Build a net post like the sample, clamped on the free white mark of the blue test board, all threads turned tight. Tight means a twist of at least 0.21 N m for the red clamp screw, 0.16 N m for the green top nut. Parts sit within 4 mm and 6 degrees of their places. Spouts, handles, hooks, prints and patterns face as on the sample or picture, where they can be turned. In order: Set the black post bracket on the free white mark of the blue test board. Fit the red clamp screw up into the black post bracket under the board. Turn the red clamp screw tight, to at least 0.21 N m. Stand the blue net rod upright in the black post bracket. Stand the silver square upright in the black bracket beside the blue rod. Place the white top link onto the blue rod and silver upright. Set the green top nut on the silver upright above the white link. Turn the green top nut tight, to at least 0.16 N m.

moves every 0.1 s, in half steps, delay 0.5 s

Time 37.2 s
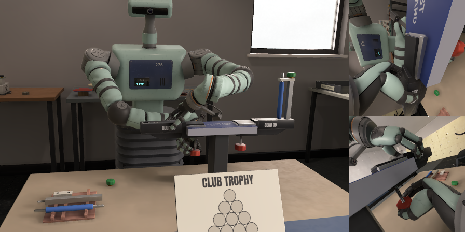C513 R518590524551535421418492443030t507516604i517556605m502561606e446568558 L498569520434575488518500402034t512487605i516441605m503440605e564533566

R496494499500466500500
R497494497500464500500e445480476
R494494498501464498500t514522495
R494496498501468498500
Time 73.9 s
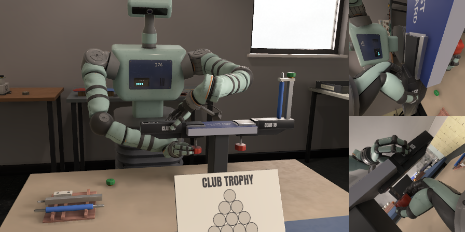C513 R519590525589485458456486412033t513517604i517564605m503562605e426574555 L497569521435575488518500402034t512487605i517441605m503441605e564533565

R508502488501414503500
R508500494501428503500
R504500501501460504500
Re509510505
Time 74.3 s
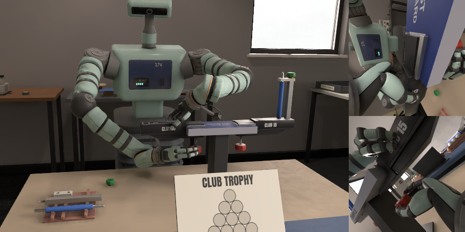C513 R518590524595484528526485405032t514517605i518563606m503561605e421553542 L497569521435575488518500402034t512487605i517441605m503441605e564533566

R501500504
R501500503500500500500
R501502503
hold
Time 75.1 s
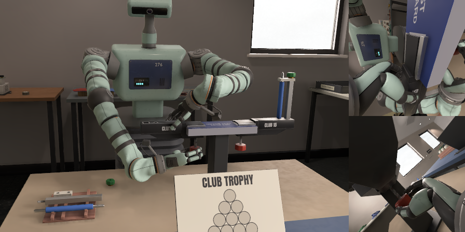C513 R519591523569486571570486430032t513517604i518563606m503561605e435553544 L498569521435575488518500402034t512487605i517441605m503441605e564533565

R495500513498570499500t500498500i500503500m500502500e414502485
R494498517500582500500t500497500i500503500m500503500e415536506
R497498520500590500500t500494500i500507500m500507500e440572532
R500498519498594499500t499495500e479594554
R502502518500596500500m500503500e523604572
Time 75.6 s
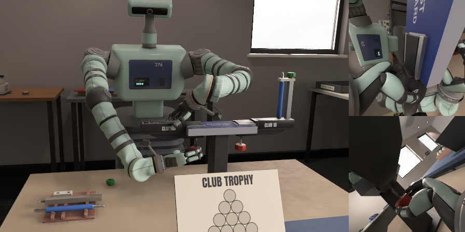C513 R519591523579485560558486420035t514515605i518563606m503563606e428552542 L498569520435575488518500402034t512487605i517441605m503441605e564533565

R505504517500598500500i500500499e562602588
R507504515500600500500t500503500m500498500e600590603
R510504514500600500500t500506500i500495500m500494500e632558606
R512504513500596500500i500495500e657506585
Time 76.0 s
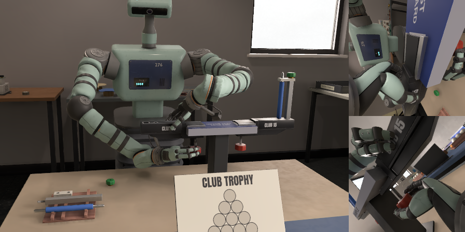C513 R518590525599485499496485401046t513510605i518570606m503569606e415566548 L498569521435575488518500402034t512487605i517441605m503441605e564533566

R510502514501564498500t500504500i500495500m500494499e619476546
R505500510501526498500t500504500i500495500m500494499e554478510
Rt500504500i500495500m500494500
R499500504498496499500t500501500i499500500m500499500
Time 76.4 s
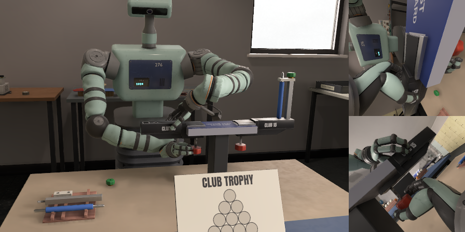C513 R519590524572486432431486429044t513512605i518569605m503567606e434584569 L498569521435575488518500402034t512487605i517441605m503441605e564533565

R496498499498466499500t500506499i499497500m500499499
R494498494498428499500t500511498i500494499m500497499e391480406
R490500492498408499500t501513497i500492498m500495498e379446387 Lt504465489m500512496
R491502490500402500500e394418393
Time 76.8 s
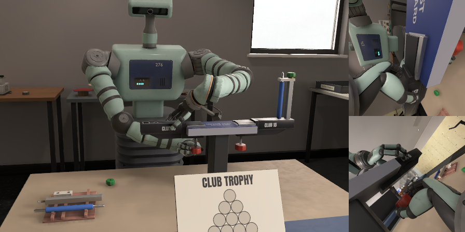C513 R519591525550487414414486452035t513515605i518564605m503561606e449581575 L498569521435575488518500402034t512487605i517441605m503441605e563533565

R495500490500402500500t501513497i500491498m501494498e420400408
R497500490500402500500i500491499m501494499e452396426
R498502487499402502500e488400445
R501502485499404502500e526416462
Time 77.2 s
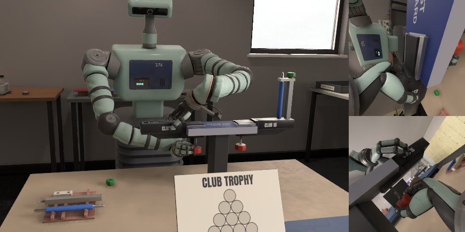C513 R519590525582485445443486419033t513517604i518563605m503562605e431576559 L498569521435575488518500402034t512487605i517441605m503441605e564533565

R505502485499410502500e559444483
R507502487499414502500e578486506
R506500494499432504500t500508499i500495499m500497499e567516521
R504500499499466504500t500501500i500499500m500499500
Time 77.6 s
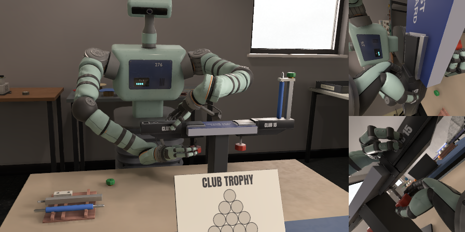C513 R518590524598484514512486402032t514517604i518563605m504561605e420556543 L497569521435575488518500402034t513487605i517441605m502441605e564533565

R499500504499508502500t500499500i500501500m500501500
R493500508500550500500t500499500i500502500m500502500
R493500514501574498500t500498500i500503500m500502500e409508487
R496498518501586498500t500497500i500503500m500502500e419544512
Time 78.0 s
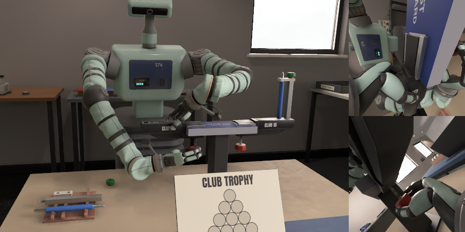C513 R519591523571485568567486427033t514517604i518563605m504561605e434552543 L498569521435575488518500402034t512487605i517441605m502441605e564533565

R498498518500592500500t499494500i500505500m500506500e447576536
R500500519499594502500i499505500m500506500e487594555
R504502518497596501500t499497500i499502500e532604573
R507504517500598500500m500501500e570602590
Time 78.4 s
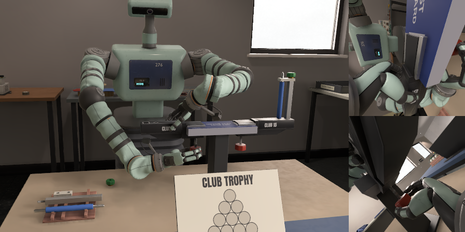C513 R518591523588485545543486411037t514515604i518566605m504564605e422552542 L498569521435575488518500402034t513487605i517441605m502441605e564533565

R507504515500598500500t499504500i500497500m500497500e605586605
R510504514500600500500t500506500i500495500m500495500e637548603
R512504513501592498500i500495500m500495500e655498578
R510502514501556498500t500504500i500495500m500495500e606476537
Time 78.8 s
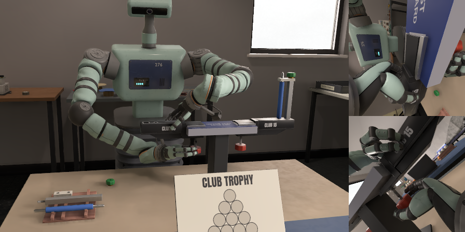C513 R518590525596485477475485404048t513509605i518570605m504569605e418572553 L498569521435575488518500402034t513487605i517441605m502441605e564533565

R505498510498520499500t500504500i500495500m500495500e542480506
R499498504t500504500i501500500m500495500e512486491
R497498501500492500500t500499500i500499500m500499500e492490480 Lt502465489
R495498496500458500500t500505499i500496499m500499499e433496444
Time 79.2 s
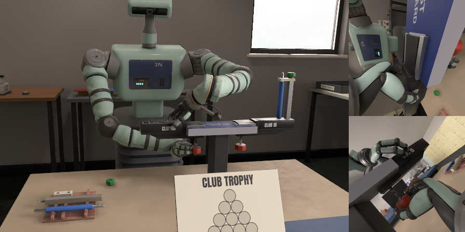C513 R519591525557486419418486444039t513514605i517566605m504565606e444583573 L498569521435575488518500402034t512488605i517441605m502441605e563533565

R492498493498422499500t501511498i500493499m500497499
R490500492498406499500t501514497i500491498m500495498
R493502491500404500500e402414398
R495502490500402500500i500491499m500495499e429396412
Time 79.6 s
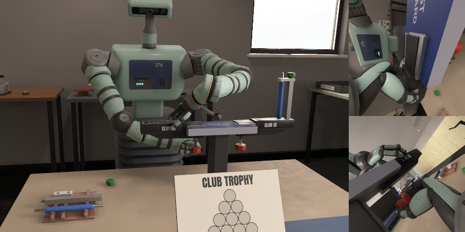C513 R519591525552486416415486450036t513515605i518565605m504562606e449580573 L498569521434575488518500402034t513487605i517441605m502441605e563533565

R498500489500402500500e459394430
R498500487499402502500e495404449
R503502486499404502500e532424469
R505502485499410502500e565454489
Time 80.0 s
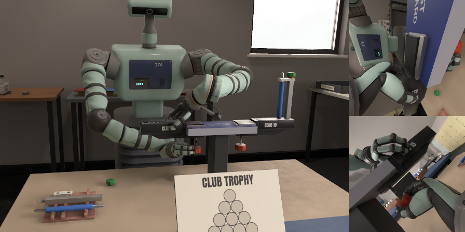C513 R519590525592485464462486409033t513517604i518563605m503561605e425570552 L498569521435575488518500402034t512487605i517441605m502441605e564533565

R507500487497416501500e581496511
R506500496499440504500e560520521
R504500501501474504500
hold
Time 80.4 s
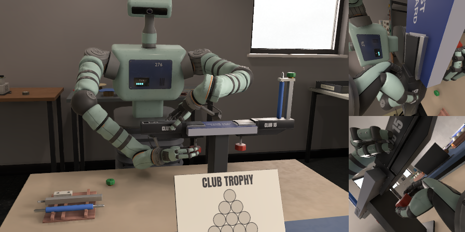C513 R518590524592484535533486407033t513517604i518563605m503561605e423551541 L498569521435575488518500402034t512487605i517441605m502441605e564533566

R499502504500500500500
hold
Rt500512498
Rt500506499i500496499m500498499
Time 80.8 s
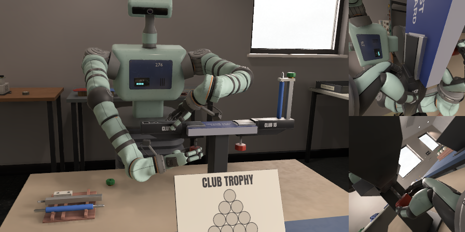C513 R519590523569486571570486430033t513517604i518563605m503561605e435552544 L498569520435575488518500402034t512487605i517441605m502441605e563533565

R499500504t500499500i500501500m500501500
R496500505500522500500
R495502509499556497500t500498500i500501500m500501500
R493500514499578497500t500498500i500502500m500502500e410514490
R493496519500588500500t500497500i500503500m500503500e423546513
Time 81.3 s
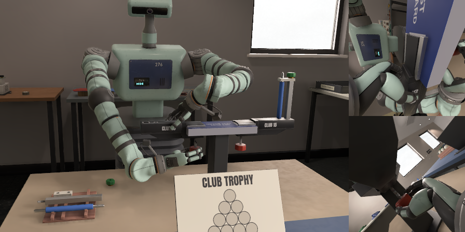C513 R519591523569486571570486430033t513517604i518563605m503561605e435552544 L498569521435575488518500402034t512487605i517441605m502441605e564533566

R499498521500592500500t500495500i500505500m500506500e455578537
R500500517500594500500i500505500m500506500e497598558
R505504517500596500500t499497500i500502500e537604575
R507502515500598500500i500499500m500501500e576598592
